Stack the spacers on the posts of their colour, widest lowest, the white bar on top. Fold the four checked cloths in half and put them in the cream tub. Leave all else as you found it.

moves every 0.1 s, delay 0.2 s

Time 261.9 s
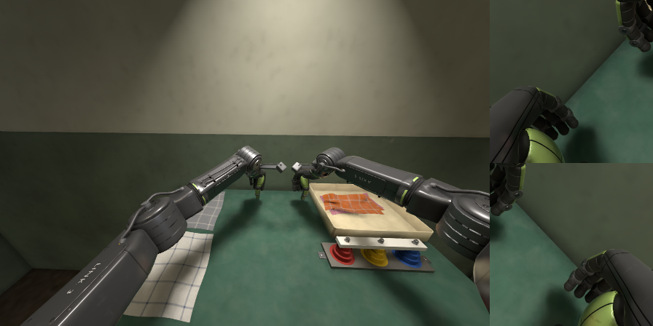C526 R561597392499600501481499598041t515519624i521575625m504575625r488575622l472577609e596547298 L518597395501600500470501405041t515481624i521425625m504426625r488425621l472423609e455561315

B493536499
B494529500
B496520500
B497511500
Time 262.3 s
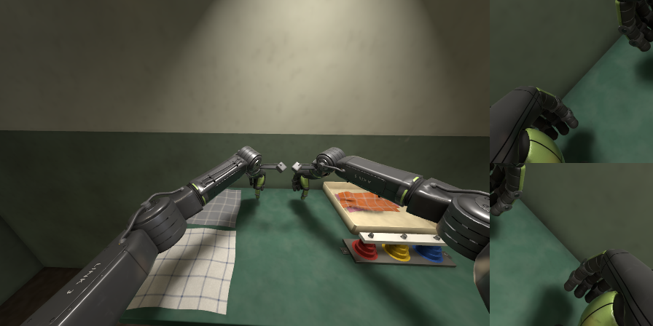C526 R561596392499600501481499598041t515519624i521575625m504575625r488575622l472577609e598547299 L518597395501600500470501405041t515481624i521425625m504426625r488425621l472423609e457561316

hold
hold
hold
hold
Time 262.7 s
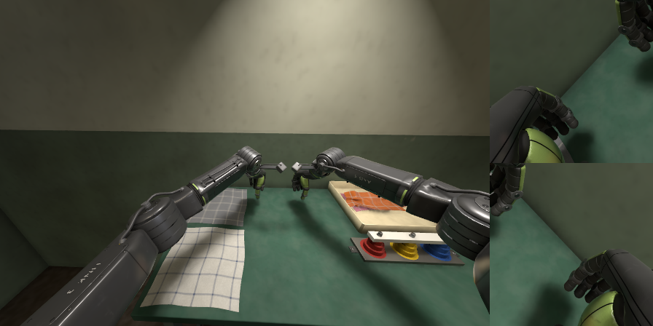C526 R561597392499600501481499598041t515519624i521575625m504575625r488575622l472577609e599547299 L518597395501600500470501405041t515481624i521425625m504426625r488425621l472423609e458561316

hold
R493498494t500496500i500504500m500504500r500504500l500504500 L492499494t500504500i500496500m500496500r500496500l500496500
R489499490t500485500i500515500m500516500r500515500l501512500 L487499490t500515500i500485500m500484500r500485500l501488500
R485499486500501500500t500476500i500524500m500522501r500520501l501519497 L483500487500499500500t500524500i500479500m500478500r500479501l500481497
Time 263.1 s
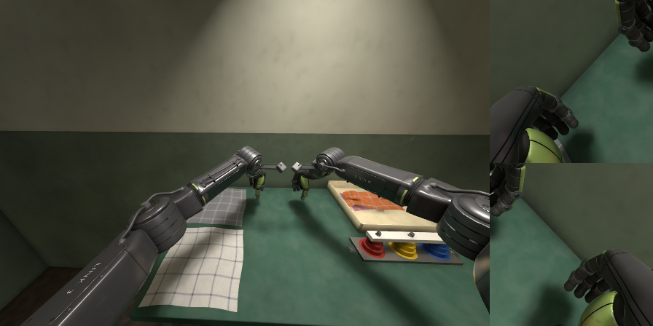C526 R561597392499600501481499598041t515519624i521575625m504575625r488575622l472577609e599547299 L517597394501600500470501405041t516481624i521425625m504426625r488425621l472423609e456562316

R482499484m500519500r500520500 L481499484i500482500m500480500r500480500
R480499482500501500500 L477500481500499500500i500489500l500490496
R478500480500501499500l500503499 L475500480500498500500l500495498
R475500478500501499500l499502499 L473500479
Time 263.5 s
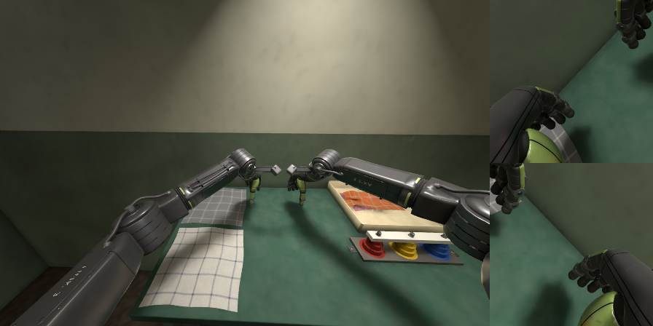C526 R554597386499600501482499598086t515496625i521598626m504597626r487597622l473596606e601545297 L510597389501600501471501404086t515504624i521403626m504403626r488403622l472404607e443566316

R473500477500501500500l499502499 L471500477499499500500
R472500475500501500500 L469500476499499500500
R471500474500501500500 L468500475499498500500e464505489
R469500473500501500500 L467500474e463503487
